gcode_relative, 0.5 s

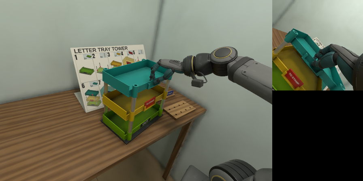R 400 -39 235, 46 7 -89, 87 15 46, 0, tips 14 33 105, 20 47 105, 4 45 103. Camera 172 360 450, 52 -68 -51, -75 -66 12

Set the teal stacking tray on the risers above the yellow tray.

G91 G1 X0.1 Y-1.0 Z40.1 A0.0 B0.0 C0.0 S11.6
M100 (thumb) 0.0 -13.8 1.3
M100 (index) 0.9 11.0 1.2
M100 (middle) -0.2 8.9 1.2
